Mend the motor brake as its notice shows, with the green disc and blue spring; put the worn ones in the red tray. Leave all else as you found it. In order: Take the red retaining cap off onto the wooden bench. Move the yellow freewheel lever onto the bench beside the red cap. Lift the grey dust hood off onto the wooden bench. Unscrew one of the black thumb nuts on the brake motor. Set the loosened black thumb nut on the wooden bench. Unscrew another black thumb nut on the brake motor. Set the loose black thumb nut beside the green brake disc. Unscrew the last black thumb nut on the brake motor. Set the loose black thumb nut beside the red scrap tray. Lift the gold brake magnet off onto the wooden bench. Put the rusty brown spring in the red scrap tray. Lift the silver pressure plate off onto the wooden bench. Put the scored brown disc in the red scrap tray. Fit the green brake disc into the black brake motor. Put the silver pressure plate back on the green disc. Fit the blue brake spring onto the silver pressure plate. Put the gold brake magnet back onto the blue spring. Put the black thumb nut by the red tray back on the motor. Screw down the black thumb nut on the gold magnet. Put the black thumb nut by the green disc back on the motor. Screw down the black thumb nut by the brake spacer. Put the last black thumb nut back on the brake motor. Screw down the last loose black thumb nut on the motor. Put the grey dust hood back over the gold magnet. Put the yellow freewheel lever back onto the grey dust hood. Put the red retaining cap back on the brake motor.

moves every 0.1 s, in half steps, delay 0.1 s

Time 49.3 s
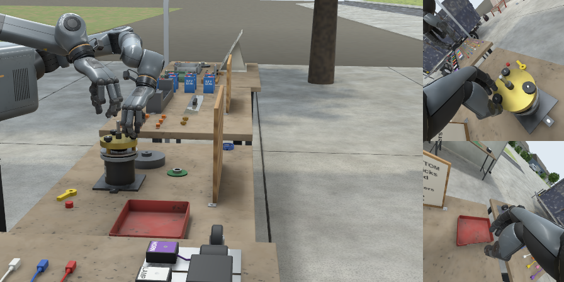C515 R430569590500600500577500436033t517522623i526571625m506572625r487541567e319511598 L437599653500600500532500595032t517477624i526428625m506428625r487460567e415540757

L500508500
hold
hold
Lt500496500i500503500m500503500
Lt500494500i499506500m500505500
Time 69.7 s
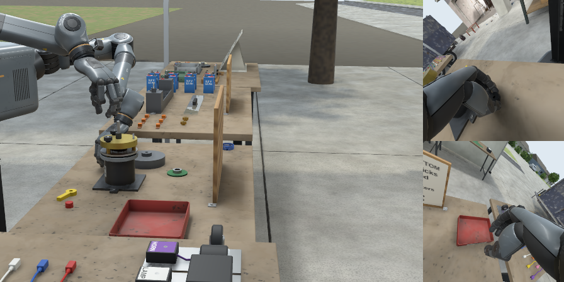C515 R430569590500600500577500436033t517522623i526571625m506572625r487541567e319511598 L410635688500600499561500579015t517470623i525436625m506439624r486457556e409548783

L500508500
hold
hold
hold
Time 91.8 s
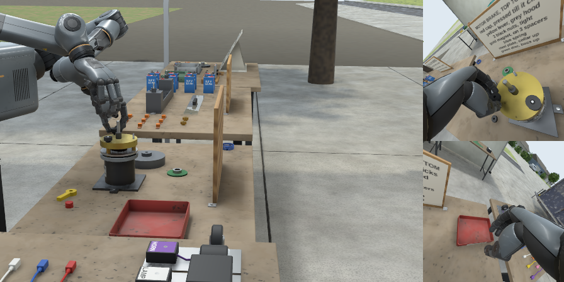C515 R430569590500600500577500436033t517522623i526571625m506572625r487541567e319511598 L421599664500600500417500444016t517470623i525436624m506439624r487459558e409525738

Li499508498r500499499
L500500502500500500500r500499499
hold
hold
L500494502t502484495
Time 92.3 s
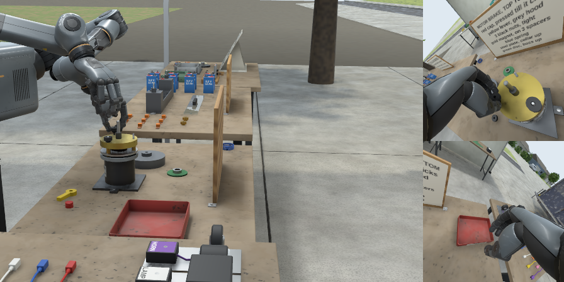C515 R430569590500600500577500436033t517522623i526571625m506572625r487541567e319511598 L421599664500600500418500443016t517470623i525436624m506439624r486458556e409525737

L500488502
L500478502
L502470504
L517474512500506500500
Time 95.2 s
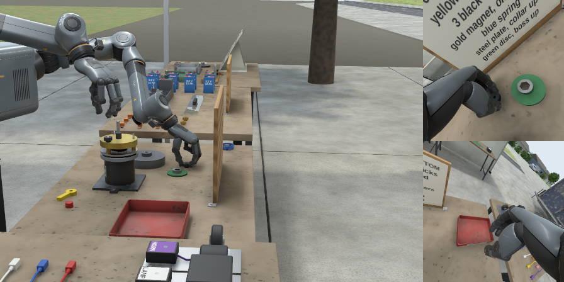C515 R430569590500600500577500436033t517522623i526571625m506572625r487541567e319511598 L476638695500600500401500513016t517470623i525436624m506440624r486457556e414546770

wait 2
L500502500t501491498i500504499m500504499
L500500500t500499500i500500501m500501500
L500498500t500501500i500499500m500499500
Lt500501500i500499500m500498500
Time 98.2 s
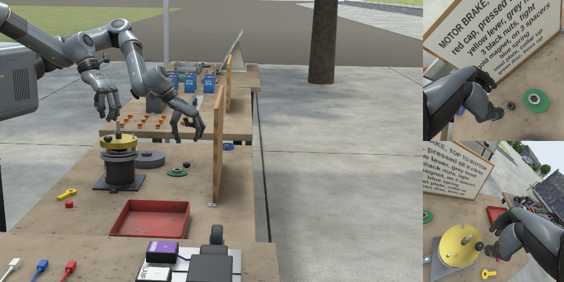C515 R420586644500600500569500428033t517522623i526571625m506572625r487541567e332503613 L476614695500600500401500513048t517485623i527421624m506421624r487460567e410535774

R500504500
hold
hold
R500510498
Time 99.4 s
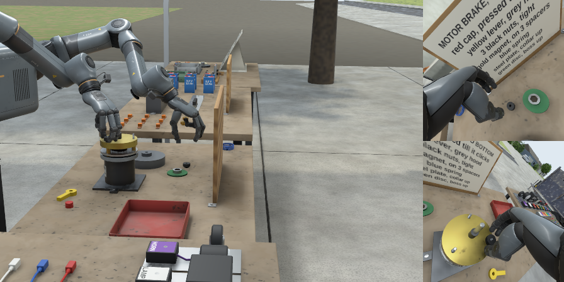C515 R420600644500600500569500427033t517522623i526571625m506572625r487541567e338508613 L476614695500600500401500513048t517485623i527421624m506421624r487460567e410535774

R500500500
hold
Rt500505500i500495500m500495500
hold
Rt500505500i500495500m500495500
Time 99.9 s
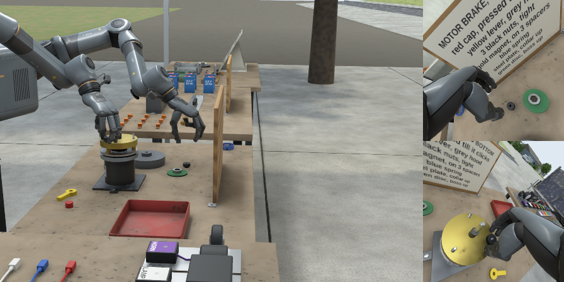C515 R420601644500600500569500427031t517523623i526570625m506571625r487541567e338508613 L476614695500600500401500513048t517485623i527421624m506421624r487460567e410535774

Rt500504500i500495500m500495500
Rt500499500i500495500m500495500
R500500500i500495500m500495500
Ri500499500m500495500
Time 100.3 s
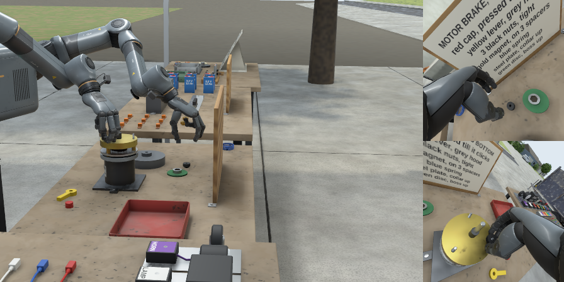C515 R420601644500600500569500427021t517527624i525564625m506564625r487541567e338508613 L476614695500600500401500513048t517485623i527421624m506421624r487460567e410535774

Rm500495500
Rm500495500
Rt500507499i500495499m500497499
Rt501518496i499490497m500493496r500500497
Rt503528491i499485495m500488493
Rt503527490m500487493r500500497
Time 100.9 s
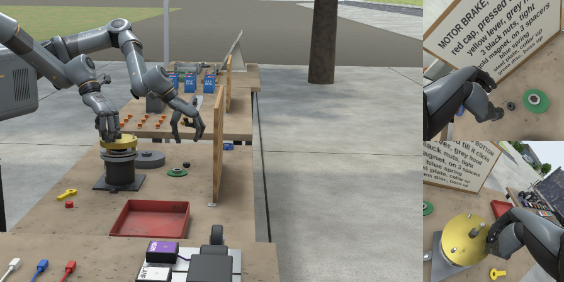C515 R420601644500600500569500427017t517527623i525562625m506559625r487541566e338508613 L476614695500600501401500513048t517485623i527421624m506421624r487460567e410535774

Rt502520493i499489496m500490495r500500497
Rr500500497
Rr500500497
Rr500500497
R500498500500482500500
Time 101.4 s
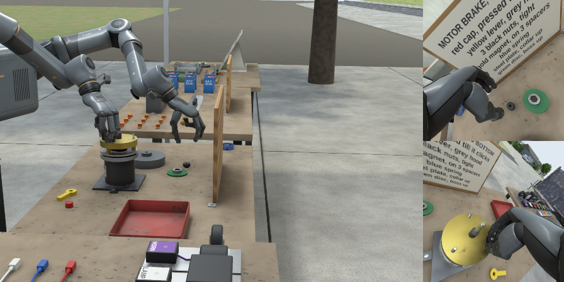C515 R420601644500600500569500427016t517528623i525561624m506559624r487541561e338508613 L476614695500600501401500513048t517485623i527421624m506421624r487460567e410535774

R500498500500452500500m500491496r500501497
R498498500500432498500e458508456
R498500500500424498500
R498500500500424500500t503523493i499487496m500490495r500501499
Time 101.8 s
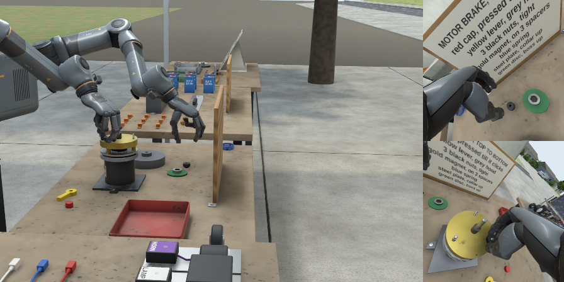C515 R420601644500600500588500452016t517528623i525561624m506559624r487541558e333510607 L476614695500600500401500513048t517485623i527421624m506421624r487460567e410535774

R498498498500424500500t503526491i499486495m500488494
R500498498500442498500t503528489i499484494m500486493r500501499e473520472
R500498498500472498500
Rm500487493
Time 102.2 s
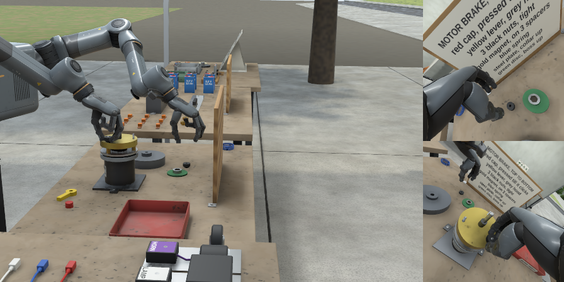C515 R420601644500600500600500499015t517529623i525562625m506559624r486542557e325513599 L476614695500600500401500513048t517485623i527421624m506421624r487460567e410535774

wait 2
Rt501514496i499491497m500493497
Rt500499500i500499500m500499500
Ri500501500m500501500
Rt500499500i500502500m500502500
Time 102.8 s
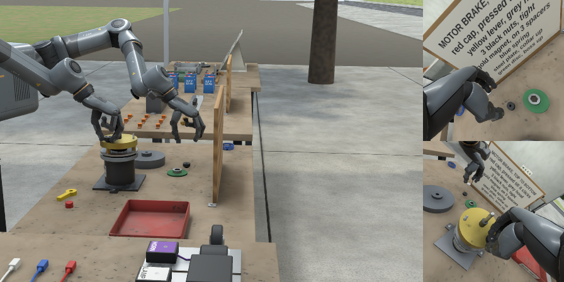C515 R420601644501600500600499506018t518527623i525563625m506559625r486543556e325514598 L476614695500600500401500513048t517485623i527421624m506421624r487460567e410535774

Rt500499500i500502500m500502500
Rt500498500i500503500m500503500
Rt499493500i501508500m500510500r500499504
Rt499495500i501507500r500499505
Rt500498500i500504500r500500506
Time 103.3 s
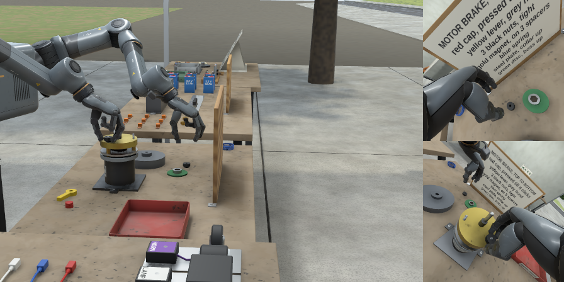C515 R420601644501600500600499506025t517524623i525567625m506564625r486542557e325514598 L476614695500600501401500513048t517485623i527421624m506421624r487460567e410535774

Rr500499506
R498502500500524502500
R498502500500564502500r500498504
R504498502500568500500r500499502
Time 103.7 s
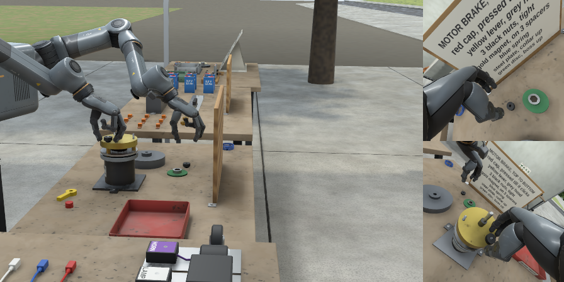C515 R420601644500600500600500499033t517522623i526571625m506571625r487541564e325514599 L476614695500600501401500513048t517485623i527421624m506421624r487460567e410535774

R514498499500536500500
R517498488
R511498473e496498498
R487500473t499504500e479496490
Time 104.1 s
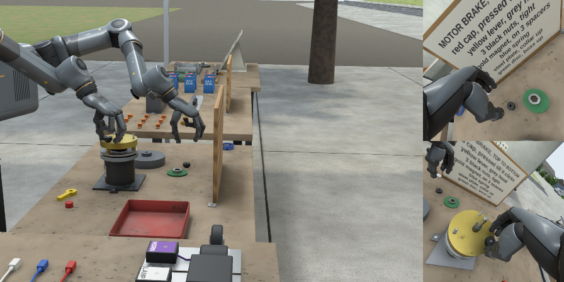C515 R422601643500600500595500468036t517519624i526571625m506571625r487540566e330514601 L476614696500600500401500513048t517485623i527421624m506421624r487460567e410535774

R451500491t499507500e460498480
R449500513t499504500e469496487
R483498532t500501500
R509500547i500497499
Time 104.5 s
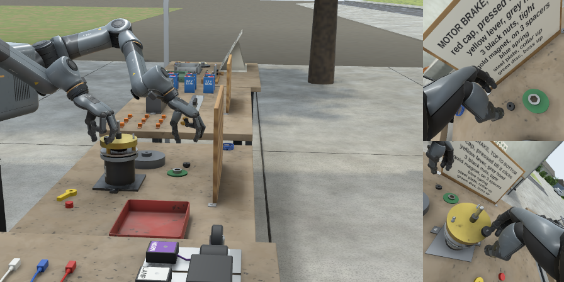C515 R416601640500600501595500468032t517523624i526572625m506571625r487540566e324513599 L476614695500600501401500513048t517485623i527421624m506421624r487460567e410535774

R514500559i499492499
R522500536t500499500i499490498
R542500502m500494499 L498498504
R542500474i500500499m500494498e515504505
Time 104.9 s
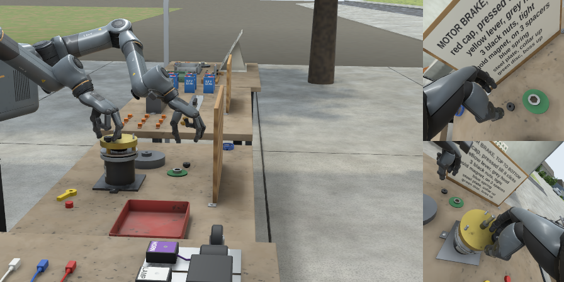C515 R418601649500600500595500468033t517523624i526570625m506576626r487540566e331513603 L476614695500600501401500513048t517485623i527421624m506421624r487460567e410535774

R511500467i500502501m500498499e491500493 L500500496
R491498469e476500484
R494500462t497503500m500501501e478504484
R483500467t497505499e472502483
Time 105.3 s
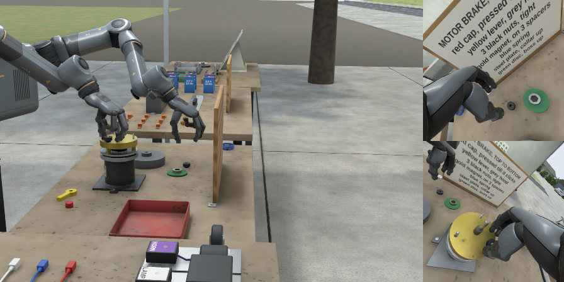C515 R422601644500600501595501468036t519518624i526571625m506570624r487540566e331513602 L476614696500600500401500512048t517485623i527421624m506421624r487460567e410535774

R450502487t497507499e458498476
R449500513t499504500e469496487
R485498534t501500500e507494507
R511500547t501499500e534494523
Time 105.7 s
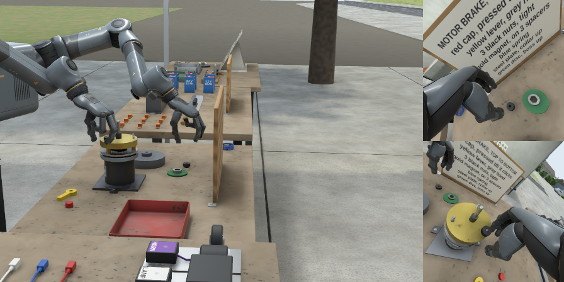C515 R415601640500600500595500468032t516523623i526573625m506571625r487540566e324513598 L476614695500600501401500513048t517485623i527421624m506421624r487460567e410535774

R514500559i499493499e537492527
R522500540500498500500i499491498e532496523 L501502506
R543498504i500494499m500494499 L499498506
R542498474i500499500m500494498
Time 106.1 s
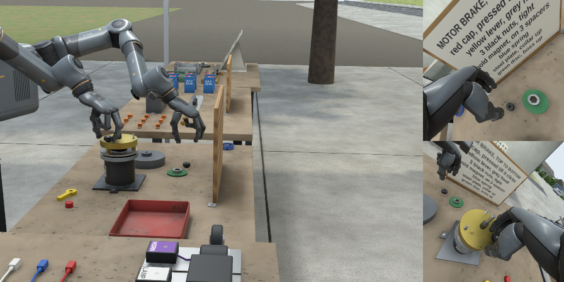C515 R418601649500600500595500468034t517523623i526571625m506576626r487540566e331512603 L476614695500600501401500513048t517485623i527421624m506421624r487460567e410535774

R511500467i500502500m500498499 L500500496
R491502467i500502500
R494500460m500501500
R483500467t497505499 L500500496
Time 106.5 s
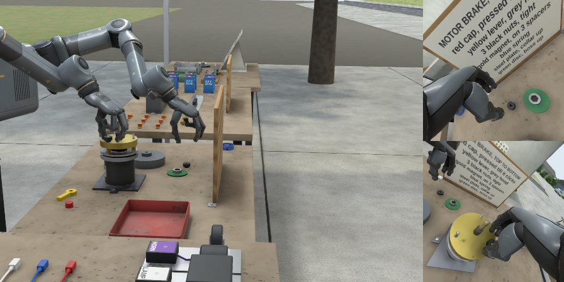C515 R423601645500600501595500469034t520519624i526570624m506570624r487540566e331514602 L476614696500600500401500512048t517485623i527421624m506421624r487460567e410535775

R450500487t497507499e458494482 L502500496500502500500
R449500513
R485498536t500501500 L498498504
R511500549t501499500i500498500
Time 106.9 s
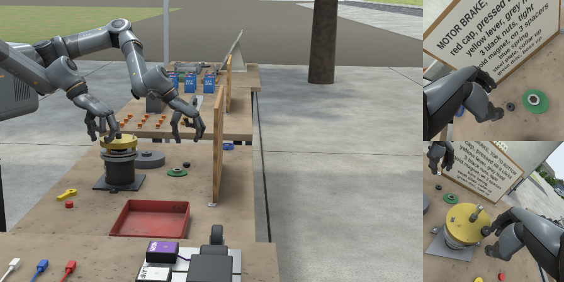C515 R415601640501600500595500468032t516523623i526573625m506571624r487540566e324513598 L476614695500600501401500514048t517485623i527421624m506421624r487460567e410535774

R512500559i499493499
R522500538i499491499 L501500506
R545500504i499494499m500494499e532502519
R542500474i500499500m500494499 L498498500500498500500
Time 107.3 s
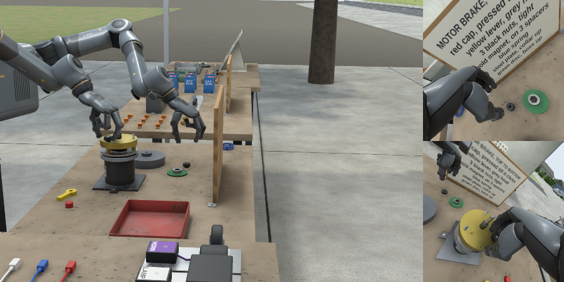C515 R418601649500600500595500468034t517523623i526571624m506576625r487540566e331513603 L477614695500600501401500514048t517485623i527421624m506421624r487460567e410535774

R509500467i500501500m500498500 L500500496
R491500467 L500500496500500500500
R494500462t497503500i500502500m500501500
R483500467 L500500498
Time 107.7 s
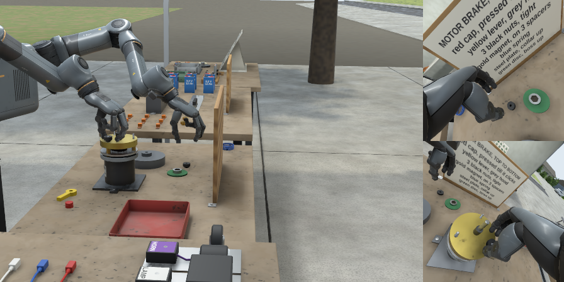C515 R422600644500600501595500469035t519518624i526570624m506570624r487540566e331513602 L476614696500600500401500513048t517485623i527421624m506421624r487460567e410535775

R450502487t497507499
R449502513t499503500e471492491
R485498534t500501500
R511498549t501499500
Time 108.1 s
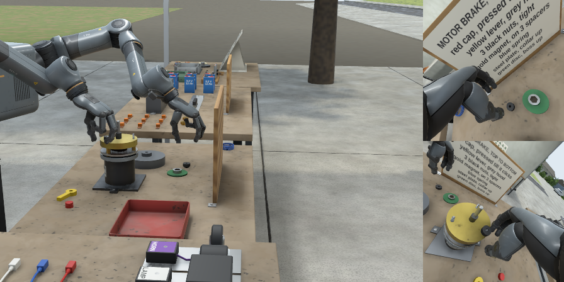C515 R415601640501600500595500468032t516523623i526573624m506571624r487540566e324513598 L476614695500600500401500513048t517485623i527421624m506421624r487460567e410535774

R514500561i499493500
R524500538i499490499 L501500506
R544498502m500494499
R542498474i500499500m500494499e513504507
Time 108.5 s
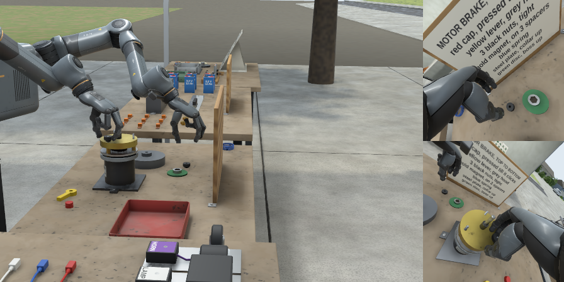C515 R419601649500600500595500468034t517522623i526571625m506575625r487540566e331512603 L477614695500600500401500513048t517485623i527421624m506421624r487460567e410535774

R509500467i500502500m500498500 L500500496
R489500467
R492500463t497503500i500501500m500501500
R483500467t497505500
